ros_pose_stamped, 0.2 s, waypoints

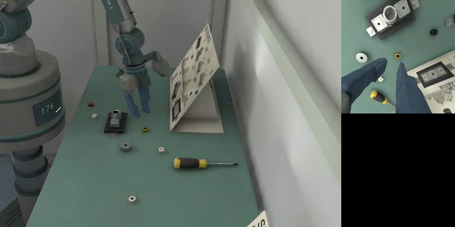R 510 86 911, 17 4 -98, 35 93 10, 28. Camera 1051 -894 1601, -35 77 -53, 90 43 3
pose: {position: {x: 0.5097, y: 0.0859, z: 0.9109}, orientation: {x: 0.181, y: 0.979, z: 0.035, w: 0.083}}
gripper: {position: 0.0285}

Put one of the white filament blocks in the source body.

pose: {position: {x: 0.5287, y: 0.0813, z: 0.9116}, orientation: {x: 0.092, y: 0.992, z: 0.056, w: 0.067}}
